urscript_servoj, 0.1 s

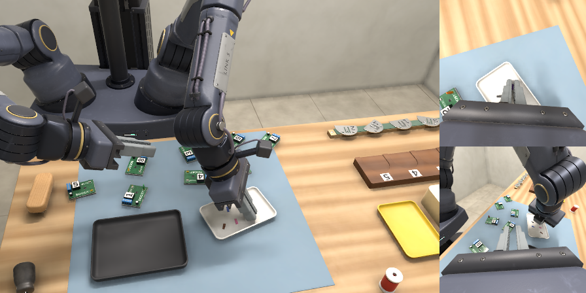R joints 1 64 51 66 -1 68 -95, 470 161 139, -41 78 -48, 81 55 20, 13. L joints 3 33 -1 93 -57 59 106, 521 365 20, 10 46 -88, 98 -21 0, 4. Torso joints 383. Camera 1014 278 636, -75 3 -67, 1 100 4
servoj([0.0088, 1.1148, 0.8925, 1.1499, -0.0098, 1.1789, -1.6654]) # right
rq_move(225) # right
servoj([0.0514, 0.5736, -0.0163, 1.6179, -0.9938, 1.0291, 1.8561]) # left
rq_move(245) # left
set_torso([0.383])

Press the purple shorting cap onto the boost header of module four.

servoj([0.0508, 0.5691, -0.0151, 1.6161, -0.9903, 1.0341, 1.8507]) # left
rq_move(255) # left
